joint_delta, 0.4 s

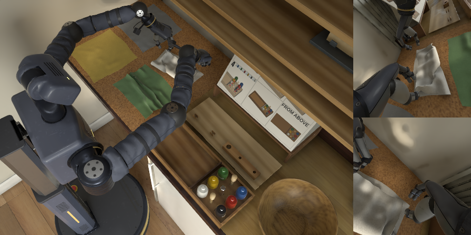R joints 89 -7 -96 43 -110 55 -139, 705 101 60, 0 0 -100, 96 29 0, 30, tips 15 24 124, 23 69 125, 6 70 125, -10 40 66, -21 39 59. L joints 65 50 -56 77 90 -65 -31, 635 284 63, 3 -3 -100, -66 75 -4, 31, tips 15 -24 125, 24 -70 126, 6 -70 126, -10 -40 66, -21 -39 60. Torso joints 700. Base. Camera 67 -691 1332, 27 42 -87, 84 -55 0

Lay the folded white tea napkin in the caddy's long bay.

R517542501596480527555501t500500500i500500500m500499500r500500500l500500500 L501539483607392527736501t500500500i500500500m500500500r500500499l500500500 T497 B500500500
